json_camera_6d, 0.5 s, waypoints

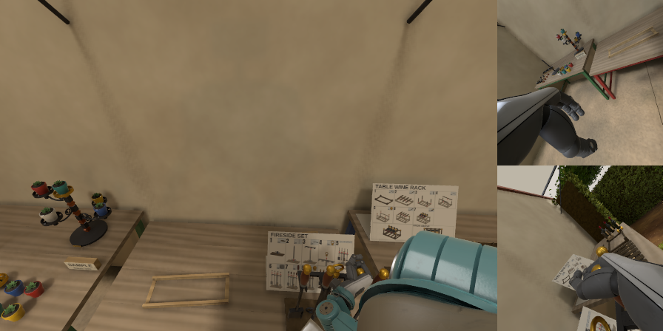R 356 312 705, 12 -53 84, 99 7 -9, 0, tips 35 65 102, 20 40 65, 5 40 63. L -373 770 137, 0 84 54, 65 41 -64, 49, tips 15 -15 124, 21 -79 126, 4 -79 125. Base. Head -41 33. Camera 1706, 0 -84 -54
{"right": {"position": [0.356, 0.312, 0.705], "rotation": [0.005, -0.843, -0.537, 0.993, 0.066, -0.095], "gripper": 0.000, "thumb": [0.035, 0.065, 0.102], "index": [0.020, 0.040, 0.065], "middle": [0.005, 0.040, 0.063]}, "left": {"position": [-0.373, 0.770, 0.137], "rotation": [0.758, -0.354, 0.548, 0.652, 0.409, -0.638], "gripper": 0.049, "thumb": [0.015, -0.015, 0.124], "index": [0.021, -0.079, 0.126], "middle": [0.004, -0.079, 0.125]}, "base": [0.000, 0.000, 0.000], "head": [-0.707, 0.568]}

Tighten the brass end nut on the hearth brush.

{"right": {"position": [0.363, 0.313, 0.705], "rotation": [0.000, -0.846, -0.534, 0.969, 0.132, -0.208], "gripper": 0.000, "thumb": [0.035, 0.066, 0.102], "index": [0.021, 0.047, 0.058], "middle": [0.005, 0.042, 0.064]}, "left": {"position": [-0.373, 0.770, 0.137], "rotation": [0.758, -0.354, 0.547, 0.652, 0.409, -0.639], "gripper": 0.049, "thumb": [0.015, -0.014, 0.124], "index": [0.021, -0.079, 0.126], "middle": [0.004, -0.079, 0.125]}, "base": [0.000, 0.000, 0.000], "head": [-0.706, 0.568]}
